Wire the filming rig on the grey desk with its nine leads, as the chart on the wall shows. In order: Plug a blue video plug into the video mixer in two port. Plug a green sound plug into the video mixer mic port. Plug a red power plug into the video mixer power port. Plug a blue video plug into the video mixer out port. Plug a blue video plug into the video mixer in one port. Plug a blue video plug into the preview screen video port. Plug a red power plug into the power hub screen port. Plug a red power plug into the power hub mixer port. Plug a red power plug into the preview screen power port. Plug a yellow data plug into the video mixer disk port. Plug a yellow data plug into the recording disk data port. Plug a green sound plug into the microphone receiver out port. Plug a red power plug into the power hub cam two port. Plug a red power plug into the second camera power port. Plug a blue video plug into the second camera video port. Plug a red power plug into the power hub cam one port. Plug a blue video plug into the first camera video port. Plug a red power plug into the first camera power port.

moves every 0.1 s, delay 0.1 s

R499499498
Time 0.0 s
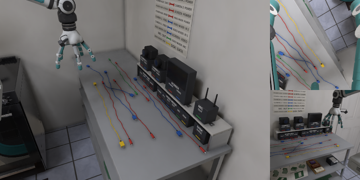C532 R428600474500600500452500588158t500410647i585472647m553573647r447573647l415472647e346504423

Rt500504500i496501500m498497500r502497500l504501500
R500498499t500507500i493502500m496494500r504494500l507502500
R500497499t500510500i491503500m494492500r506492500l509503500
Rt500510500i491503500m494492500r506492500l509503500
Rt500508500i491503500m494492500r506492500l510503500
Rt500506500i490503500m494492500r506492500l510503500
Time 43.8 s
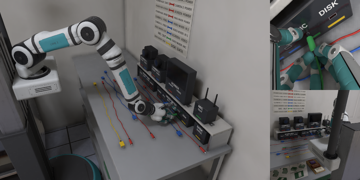C532 R552683469577553535451584479031t500456647i509500646m506511649r493511649l491499646e456560456

R507498504
R508497504
R509497504
R511497505i492495497l508496496
R511497505l508494497
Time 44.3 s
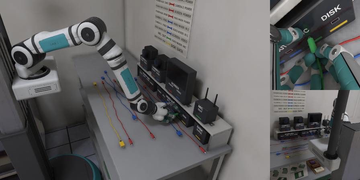C532 R554683469577554535450584479033t500456647i509502645m506513650r493513649l491502645e457561457

R505498503i494496498l507497497
R499499501l507497498
R497500500
R495500499l507499497
hold
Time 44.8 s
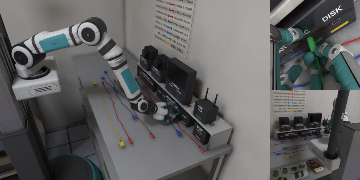C532 R555683470577554535451584479031t500456647i509499646m507512649r493511649l491499646e457561457

R497499500
hold
hold
Rt500513500i508496499m505506498r495506499l491497499
Rt500518500i519493499m509511498r492511498l479494499
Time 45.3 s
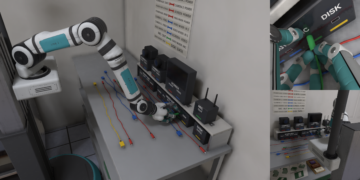C532 R554683469577553535451585479029t500457647i510497647m507510649r493510648l491497647e457561457

Ri521493499l478493500
Ri511497501l489497501
Ri502500501m502503500l499499501
Ri497501501l503501501
hold
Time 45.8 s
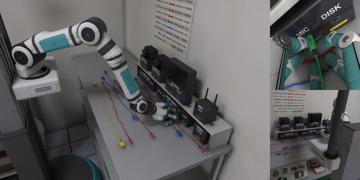C532 R554683469577553535451585479036t500474647i527491647m515521647r485520646l474491646e457560457

R499498500t500498500i501500500m501502500r498502500l499500500
R497496499t500494500i505499500m504505500r496505500l495499500
R494492498t500491500i508498500m505507500r495507500l492497500
R489485496t500490500i510497500m506509500r494509500l490497500
R484479495500501501500t500489500i511496500m507509500r493510500l489496500
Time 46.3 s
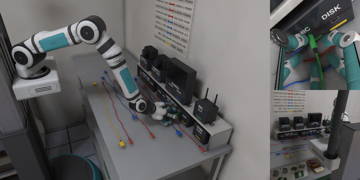C532 R552681469577553535451585479049t500467647i531490647m519526646r481526646l469490647e456559456

R479478496501506505500t500491500i509497500m506508500r494508500l490497500
R475480497503511510500i506498500
R473482500504513512500l497499500
R472482502504513512500r499501500
R472483505504513512500
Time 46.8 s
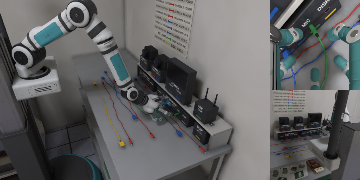C532 R540671466573563525437577491071t500456647i541487647m526535647r475535646l458487647e448543459

R472484508504513512500
R473485512503513512500
R474486515503513512500
R474488519504513512500
R475489522504514512500
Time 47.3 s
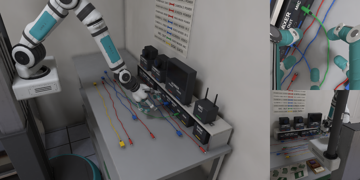C532 R524663471562577512422561514072t500456647i542487647m526535647r474535646l458487647e436527467

R477491525504514512500
R479493528504513511500
R482495531503513511500
R484498534503513512500
R488500535503514511500
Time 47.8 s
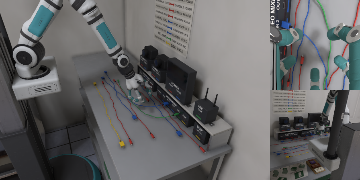C532 R512659486546589503417541539072t500456647i542487647m526535647r474535646l458487647e427519477

R491503535503514511500
R495505534503514511500
R499506533503514510500
R502507531503515510500
R505509529503515510500
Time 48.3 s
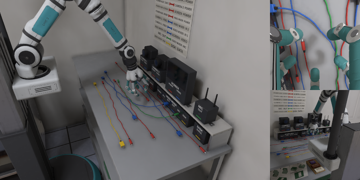C532 R508662505527596497425523562072t500456647i542487647m526535647r474535646l458487647e429522487

R509510527502515509500
R512511525502515508500
R515513522503516508500
R517514520503516507500
R520515517503516507500
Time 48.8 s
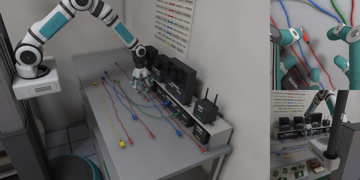C532 R514669519509600496445509583072t500456647i542487647m526535647r474535646l458487647e439534496

R520515514503515506500
R512514507502509503500
R503512501501503501500
R500506498
R500501499
